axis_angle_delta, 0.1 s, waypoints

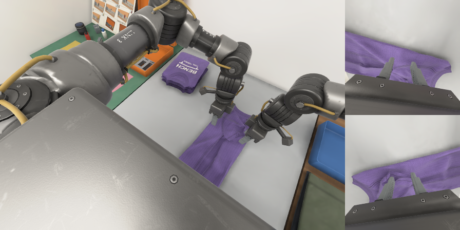R 481 -55 66, -9 12 -99, -99 7 9, 44. L 489 78 66, -10 -11 -99, 99 -7 -10, 44. Base. Camera 105 40 649, 42 31 -86, 59 -81 0

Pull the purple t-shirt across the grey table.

right position: 5.1 -0.6 -0.2; rotation: 0.89 -0.45 -0.07 3.9
left position: 5.1 -0.2 -0.2; rotation: -0.93 -0.38 0.01 3.8
base: 0.1 0.0 0.0
